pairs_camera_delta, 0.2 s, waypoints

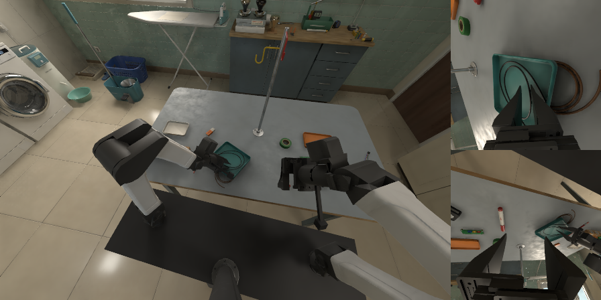R 230 128 536, -16 12 98, -99 -5 -16, 75. L 15 78 747, 47 13 87, -38 92 7, 18. Camera 694, 0 -55 -83

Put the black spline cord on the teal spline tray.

R: position x=+0 y=+0 z=+0 | L: position x=-7 y=-4 z=-21 rotation rx=-0.2 ry=+0.0 rz=+0.1 grip=+12
